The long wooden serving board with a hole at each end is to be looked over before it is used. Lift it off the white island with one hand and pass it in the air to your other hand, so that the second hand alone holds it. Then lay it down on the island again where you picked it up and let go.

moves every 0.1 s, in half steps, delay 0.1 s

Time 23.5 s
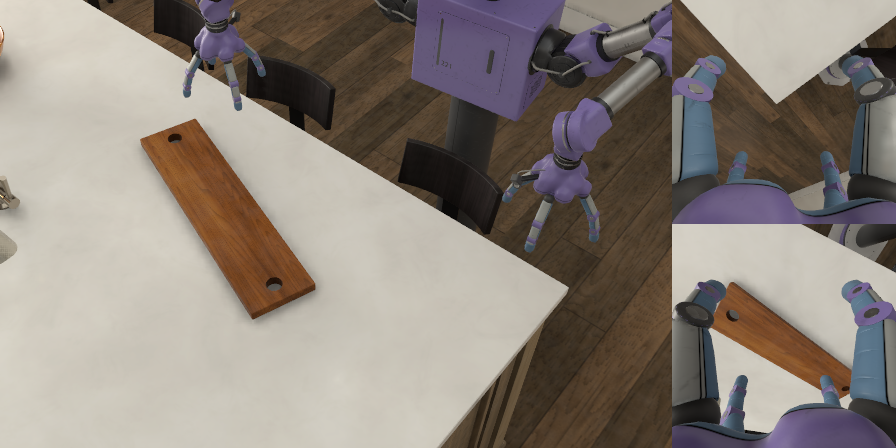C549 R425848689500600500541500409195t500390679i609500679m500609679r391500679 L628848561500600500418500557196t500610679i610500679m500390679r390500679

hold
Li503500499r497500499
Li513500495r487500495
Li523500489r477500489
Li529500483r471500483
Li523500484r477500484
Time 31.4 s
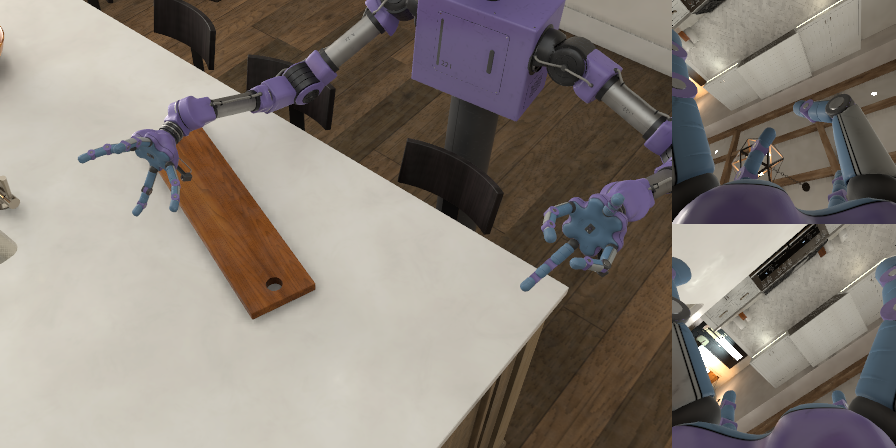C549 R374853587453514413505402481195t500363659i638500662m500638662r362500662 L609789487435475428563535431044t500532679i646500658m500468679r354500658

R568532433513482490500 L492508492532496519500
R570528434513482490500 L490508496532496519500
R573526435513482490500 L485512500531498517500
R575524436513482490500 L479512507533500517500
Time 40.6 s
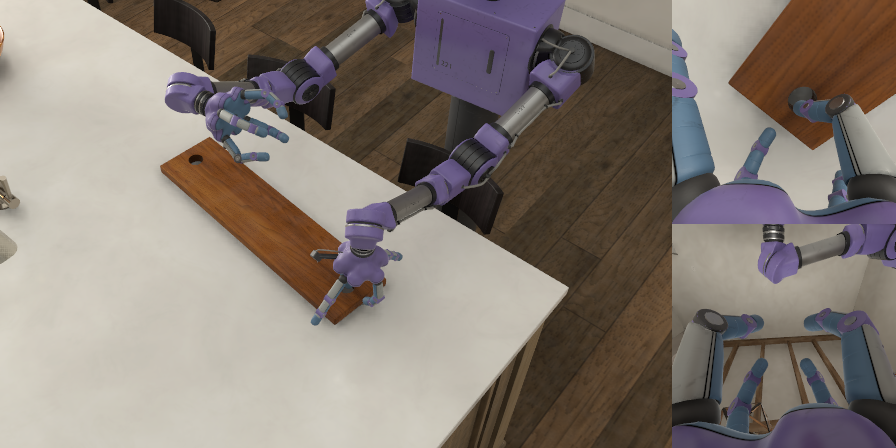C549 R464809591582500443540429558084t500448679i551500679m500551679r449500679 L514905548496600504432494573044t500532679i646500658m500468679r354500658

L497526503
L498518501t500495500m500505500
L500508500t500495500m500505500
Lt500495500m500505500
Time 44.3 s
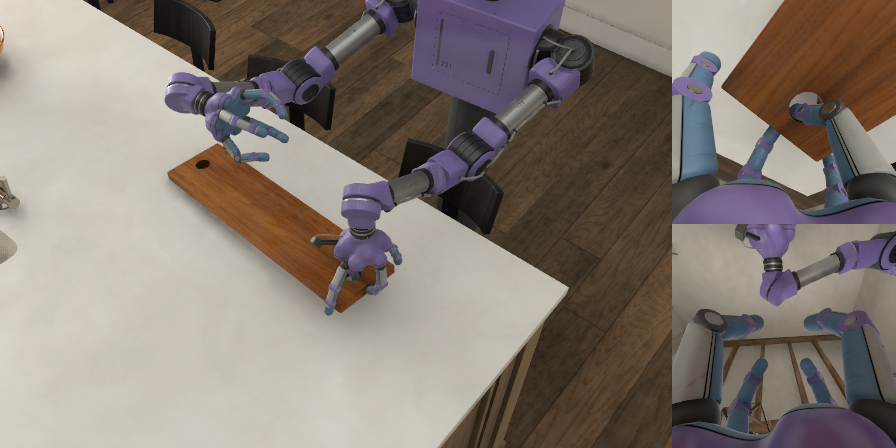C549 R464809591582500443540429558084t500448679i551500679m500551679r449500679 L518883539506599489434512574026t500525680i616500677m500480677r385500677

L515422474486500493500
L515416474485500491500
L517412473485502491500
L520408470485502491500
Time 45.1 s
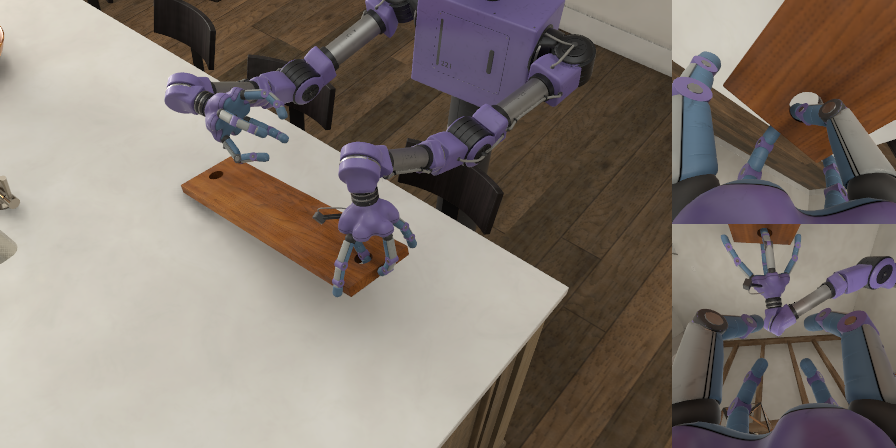C549 R464809591582500443540429558084t500448679i551500679m500551679r449500679 L525847528517594470438534571026t500525680i615500677m500480677r385500677

L528386473481502491500
L527384476481500491500
L527374480481500491500
L529374481481500491500
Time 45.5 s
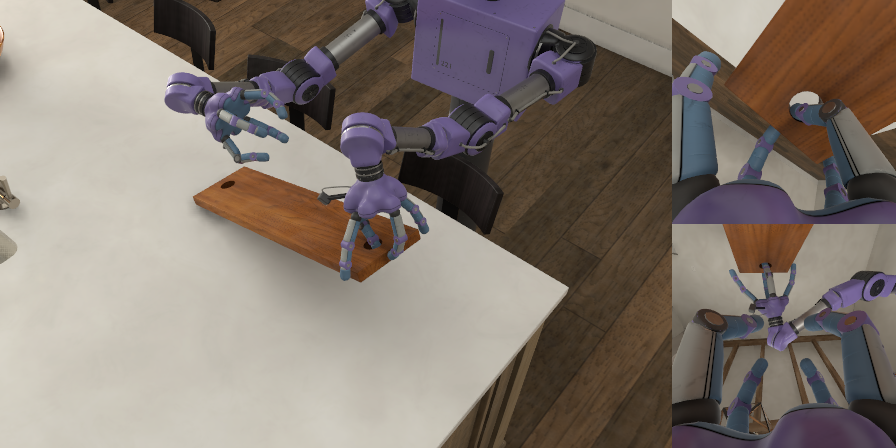C549 R464809591582500443540429558084t500448679i551500679m500551679r449500679 L529828523522589460441545567026t500525680i615500677m500480677r385500677

L533380484481500491500m500521488
L536386487480500489500
L537386491480498489500
L538386493480498489500
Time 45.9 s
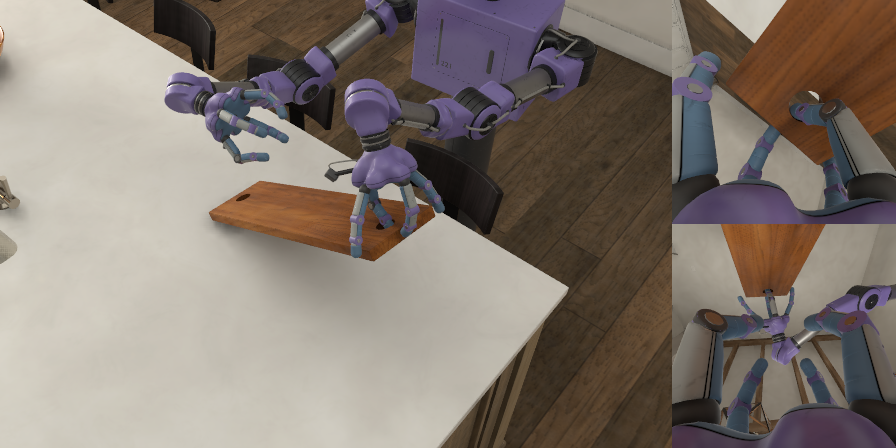C549 R464809591582500443540429558084t500448679i551500679m500551679r449500679 L535806520528581449445557561026t500526680i615500677m500480677r385500677

L540386497480498489500
L541388500479498487500
L542390502478498488500t500472483m500519489
L541390505478498488500
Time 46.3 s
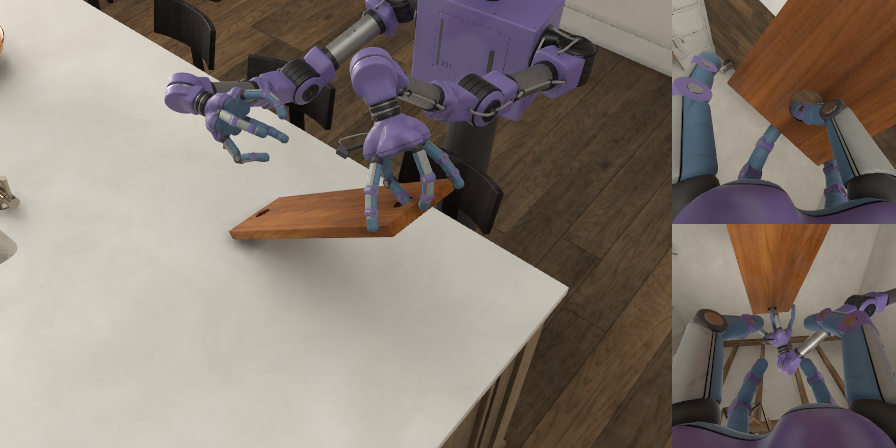C549 R464809591582500443540429558084t500448679i551500679m500551679r449500679 L543784519535571439450569553026t500526680i615500677m500481677r385500677

L540390503475500487500
L538390504474502485500
L533392502473504483500
L526392500472508484500
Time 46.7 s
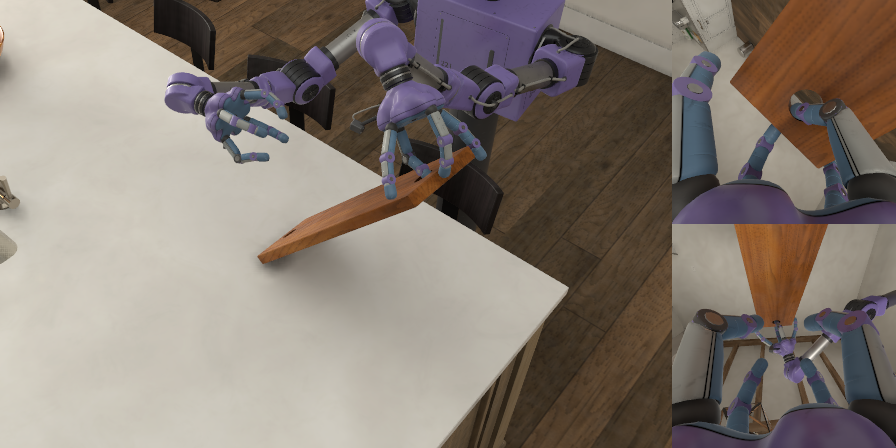C549 R464809591582500443540429558084t500448679i551500679m500551679r449500679 L551763519540557428458581541026t500526680i615500677m500481677r385500677

L516400496471512482500t500471482m500517490
L501412493471518482500
L485428491473524483500
L473442492475528487500
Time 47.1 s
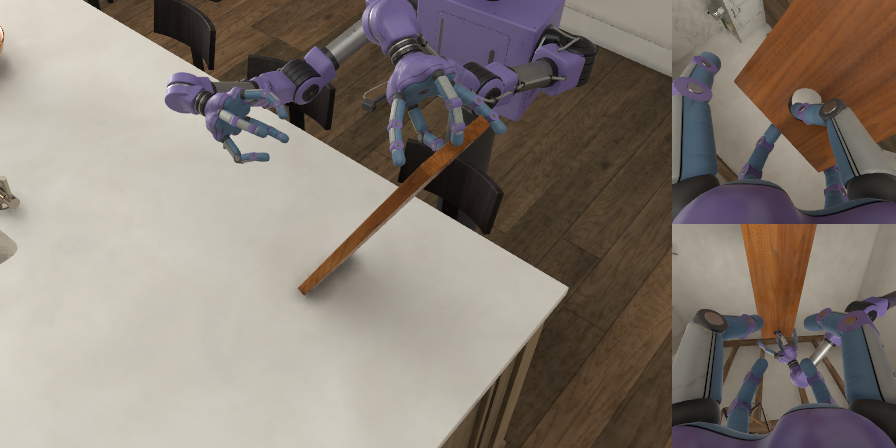C549 R464809591582500443540429558084t500448679i551500679m500551679r449500679 L552742516536535413475593527026t500526680i615500677m500481677r385500677

L464452496478530489500
L456464499484534492500
L451472503486536493500t500474485m500525482
L450478505488538496500
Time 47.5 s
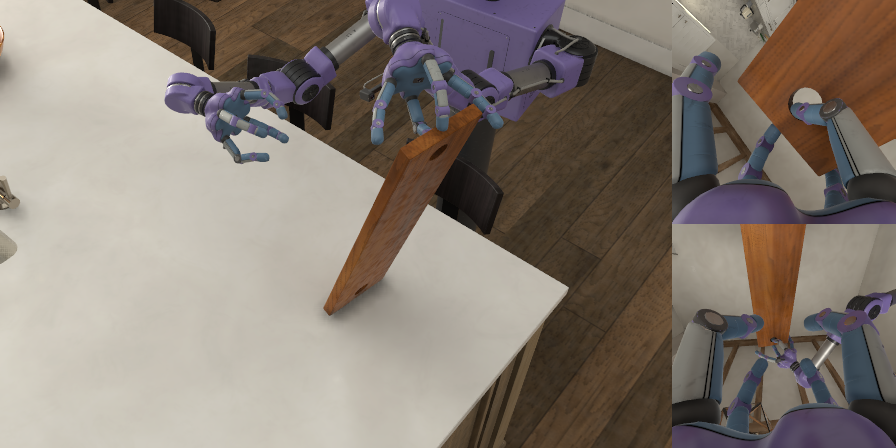C549 R464809591582500443540429558084t500448679i551500679m500551679r449500679 L542735514516523404487597521026t500527680i615500677m500482677r385500677

L451482512490538498500
L450486516491538499500m500523484
L450490521491538499500
L452492524493538499500
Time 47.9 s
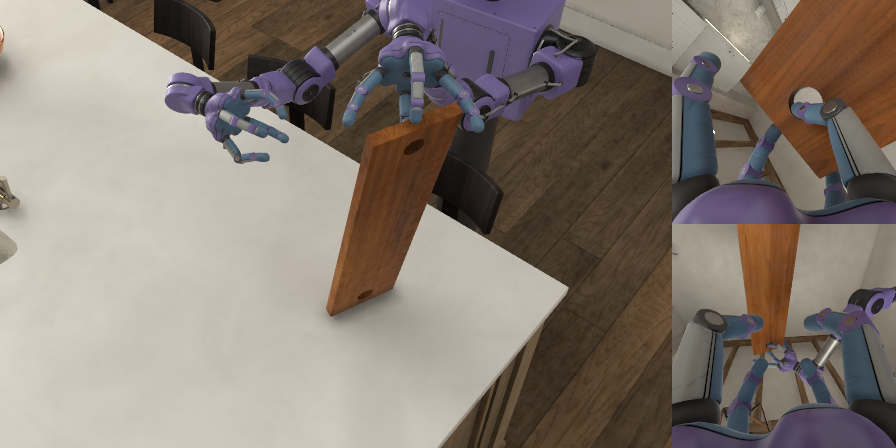C549 R464809591582500443540429558084t500448679i551500679m500551679r449500679 L531732517489518402494598518025t500527680i615500677m500482676r385500677

L455496527493540499500
L457498533493540499500
L463500537493538499500
L466500544495536498500
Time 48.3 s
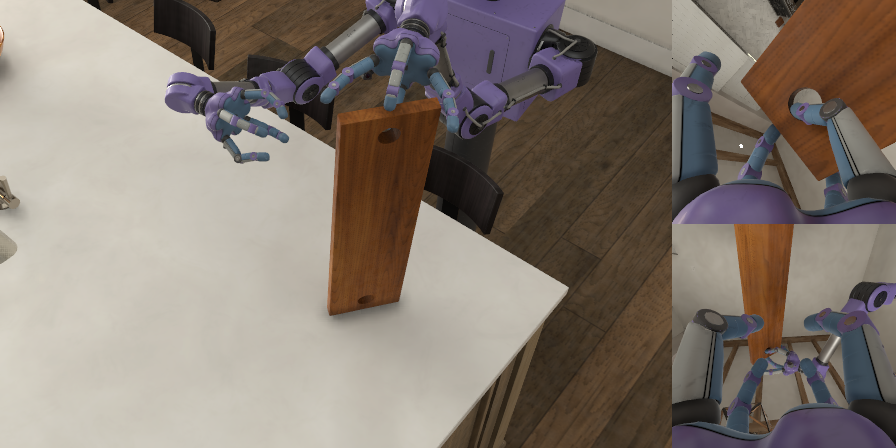C549 R464809591582500443540429558084t500448679i551500679m500551679r449500679 L522731523466513407499599514025t500526680i615500677m500481676r385500677

L475502549495536498500
L479502550496534500500
L487504538496526500500
L493504525497516499500
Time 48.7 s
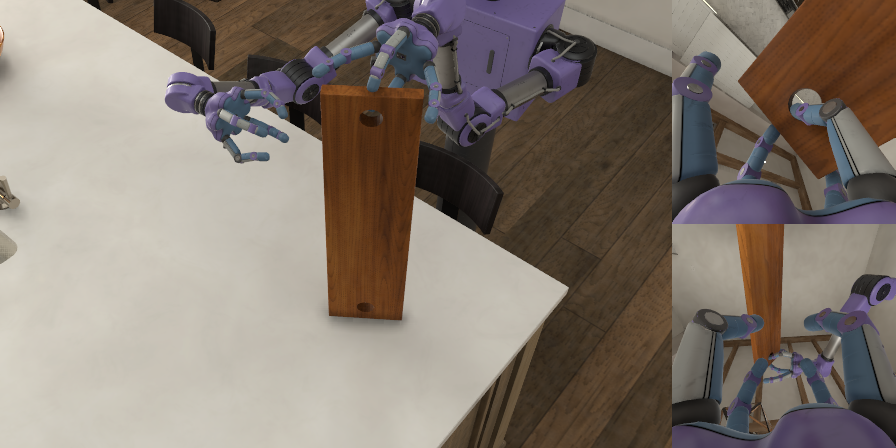C549 R464809591582500443540429558084t500448679i551500679m500551679r449500679 L517730535444509418503600509025t500526680i615500677m501481675r385500677

L496504512500508500500
hold
hold
hold
